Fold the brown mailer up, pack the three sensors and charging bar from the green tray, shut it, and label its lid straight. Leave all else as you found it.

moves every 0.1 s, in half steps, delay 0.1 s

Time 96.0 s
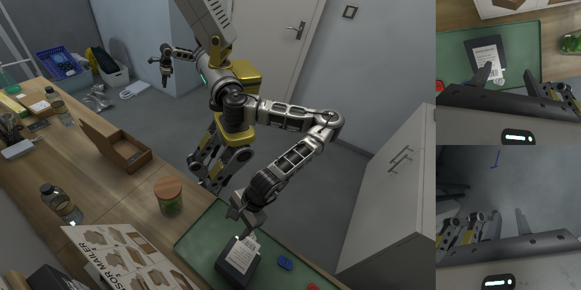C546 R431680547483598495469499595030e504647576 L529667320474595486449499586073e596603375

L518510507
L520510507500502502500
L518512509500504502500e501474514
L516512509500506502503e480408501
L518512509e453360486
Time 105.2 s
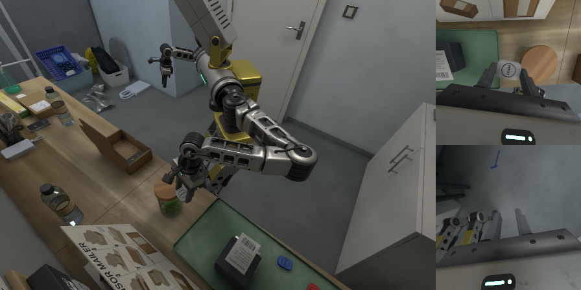C546 R431680547483598495469499595030e504647576 L482659345484598486437500578051e562608339

L393464561496490504500
Re500500500 L399482573496488504500e347516483
L414508584496488506500e358512501
L440542589494490506500e382520511
L466572594496490504500
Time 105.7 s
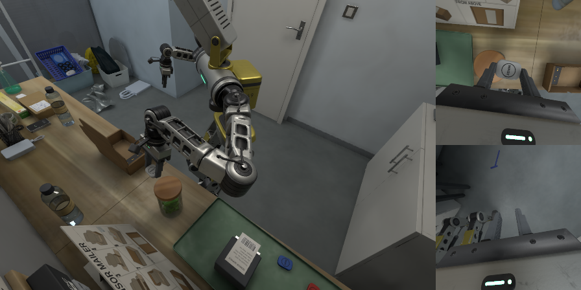C546 R431680547483598495469499595030e504647576 L455653364482596481429501571051e521614331

L480586595496490504500
L482590595496490504500
L476586595498490504500
L466578592498490506500
L438556585498492504500e407538572
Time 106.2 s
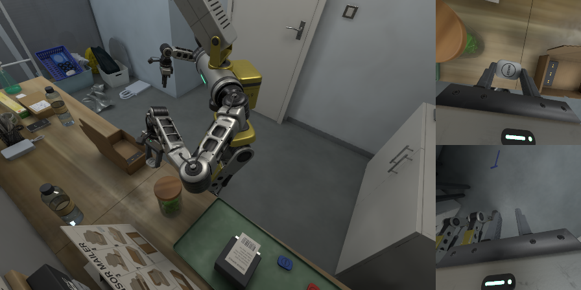C546 R431680547483598495469499595030e504647576 L448675389481595475423501563051e494626341

L410534578498494502500e408520580
L391516569e416508584
L385510563e428502583
L383504562e434496589
L383506564e440494597
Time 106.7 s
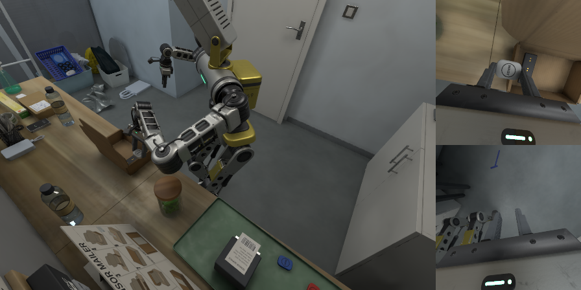C546 R431680547483598495469499595030e504647576 L424685410481594472419501559051e471632363

L385516561e451498602
L394526555e459498606
L434520535
hold
L496498498
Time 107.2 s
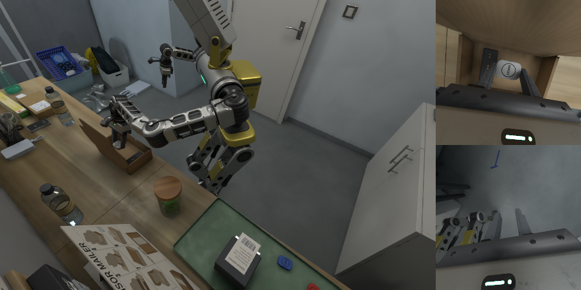C546 R431680547483598495469499595030e504647576 L397690425481594472419502559051e458632389

hold
L496504498
L480534499500498500500
L464568500500496500500
L470580501500496500500
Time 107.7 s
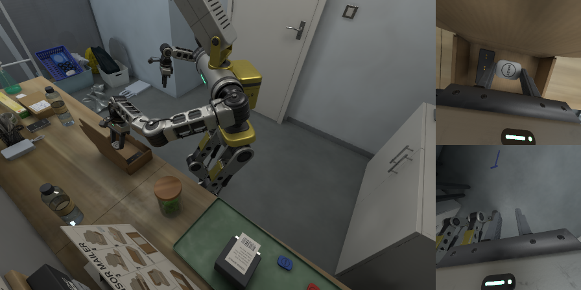C546 R431680547483598495469499595030e504647576 L395692424480594472419501559051e458633390

L488574501
L498556500
L500538500
L498518500
L500506500
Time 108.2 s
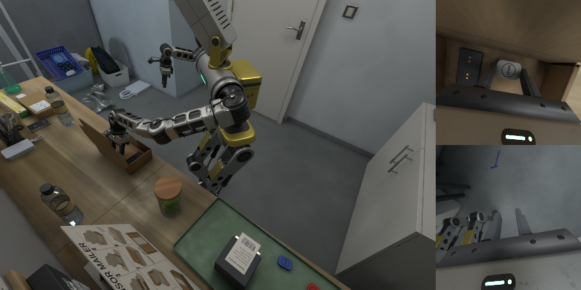C546 R431680547483598495469499595030e504647576 L391709424481594472418501558051e460640400

hold
hold
L500500502500500500514
L500500502500500500508
hold
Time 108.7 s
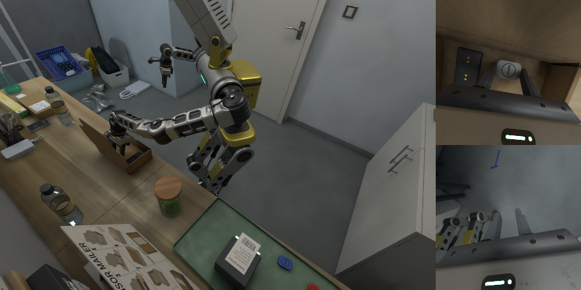C546 R431680547483598495469499595030e504647576 L391710424481594472418500558060e460640400

hold
L500496500
L500472500
L500440498500500500503e491470474
L506408498e488454463
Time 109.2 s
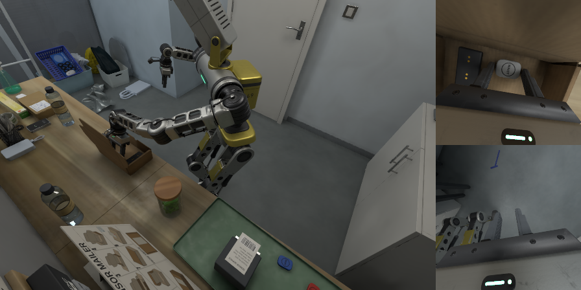C546 R431680547483598495469499595030e504647576 L391708425481594472418500558059e459640399

L518390495e494448448
L549408478504500498500
L580444458506500494500
L602470445508500494500
L613480441508500494500
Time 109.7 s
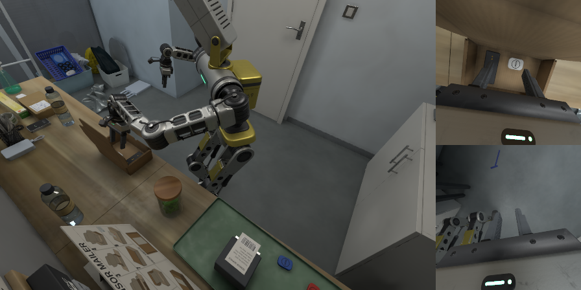C546 R431680547483598495469500595030e504647576 L401685420482595474419500558062e460630381

L617482436508500492500
L615482433508502492500e575496396
L607474423508506492500
L594462414506508492500
L576452406506512494500
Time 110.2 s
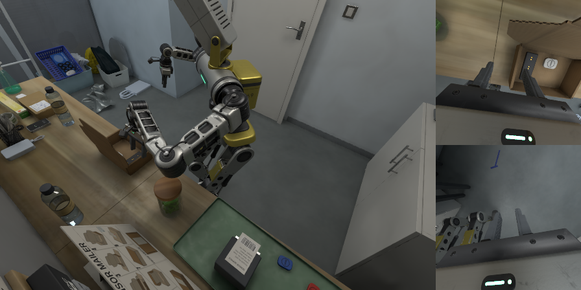C546 R431680547483598495469500595030e504647576 L431679403486597482420500560062e479630353

L559444401504516496500
L551440396502518496500
L553440395502520496500
L563450397502524496500
L575466400500526498500
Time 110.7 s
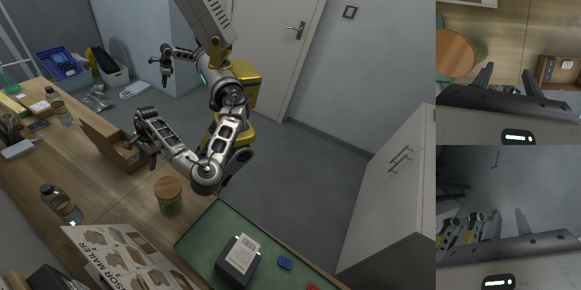C546 R431680547483598495469500595030e504647576 L448664376487598487430500572062e507621334

L586482406500528498500
L594492414500530498500
L600498417500530500500
L602502419500530500500
L605508423500532498500e639464558
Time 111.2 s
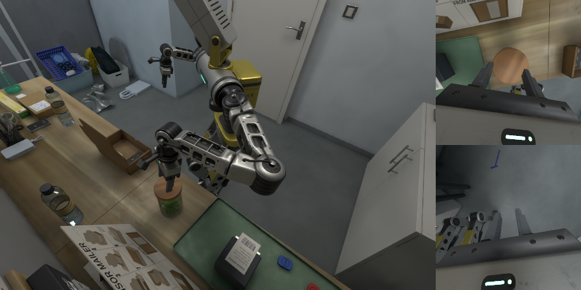C546 R431680547483598495469500595030e504647576 L471659351484598492452500588062e548611333

L609514429498532498500e619474569
L611520433498532500500
L613524437500534500500
L613526441500534498500
L613528441498534498500e555496564
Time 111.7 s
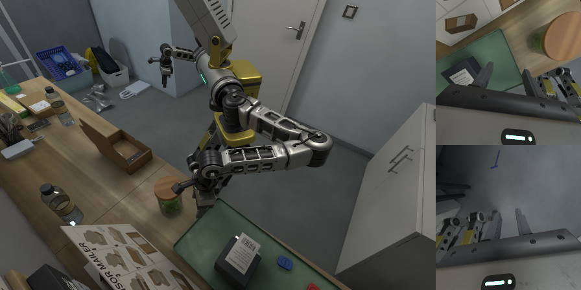C546 R431680547483598495469500595030e504647576 L501663332482598497480500598062e580602352

L615530443498534500500e543504556
L615530443500534500500e534506546
L618530446500534498500e524512533
L618532450500532498500e519516527
L620532456498530500500e515516523
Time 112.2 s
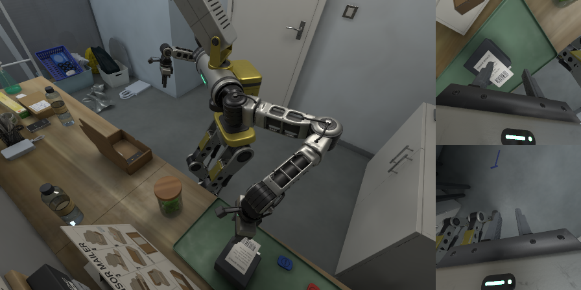C546 R431680547483598495469499595030e504647576 L532671317482598502511500599062e591603366

L624532462498528500500e513520519
L625534468500526498500e509524512
L625536470500526498500e504524506
L627536474498526498500
L627536474498524498500
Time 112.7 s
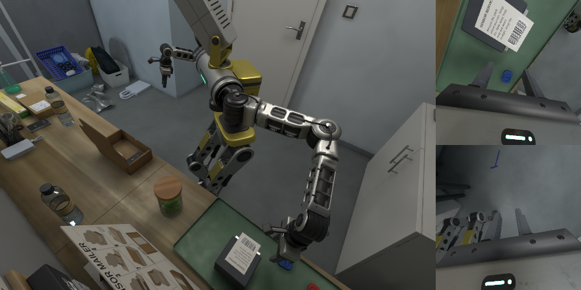C546 R431680547483598495469499595030e504647576 L565680307483598506535500594062e595609371

L591526482500518498500
L540512492
hold
hold
hold
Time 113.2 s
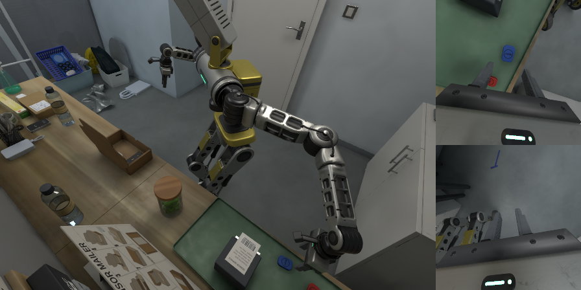C546 R431680547483598495469500595030e504647576 L585686304484598508547500588062e594613369

L500500498
L498510500498500500492
L490548504
L482582509
L480590507
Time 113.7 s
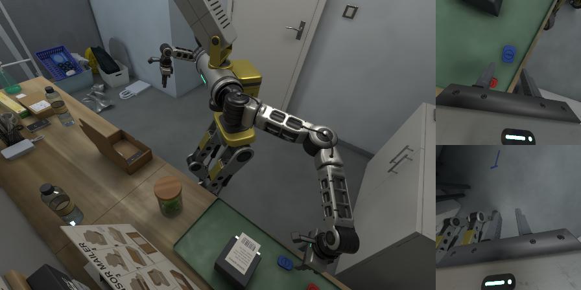C546 R431680547483598495469500595030e504647576 L584690304485599507546501589054e594615369

L486580507
L490560504
L492542504
L496522502
hold
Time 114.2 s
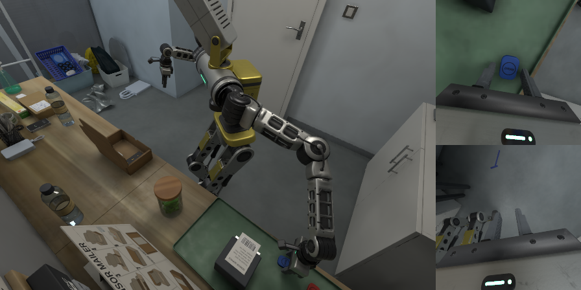C546 R431680547483598495469499595030e504647576 L580709306485599508547501588054e591625367

hold
L500500500500500500460
L500500500500500500460
L500500500500500500460
L500500500500500500490
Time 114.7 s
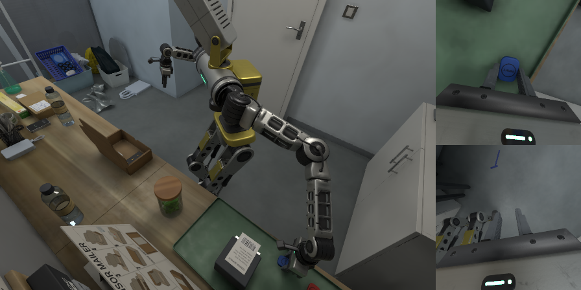C546 R431680547483598495469499595030e504647576 L580710306485599507547501588037e591625367

L500500500500500500490
L500500500500500500490
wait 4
L506442498
L506386496
L484370501502496500500
L452388506502488500500
L412416512502482502500
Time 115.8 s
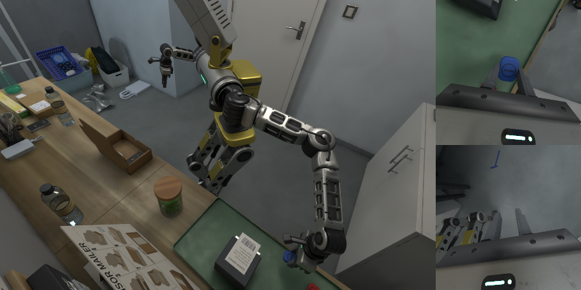C546 R431680547483598495469499595030e504647576 L579691305485599507545501589037e594615370

L385440521500478502500
L373456526500474500500
L371462528500472500500
L369464534502472502500
L372466542502470502500
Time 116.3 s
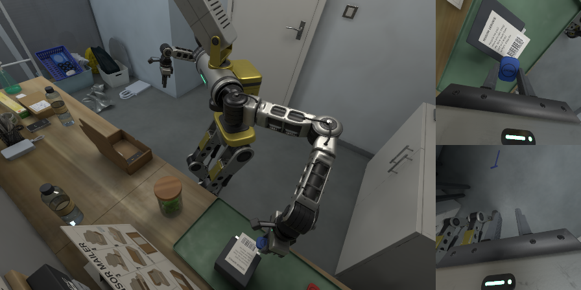C546 R431680547483598495469499595030e504647576 L550675311484599503526501597037e594605370

L376468550500468502500
L380470554500468502500e476490467
L381470558500466502500e472496459
L383472560500466500500e455500444
L383472560502466500500
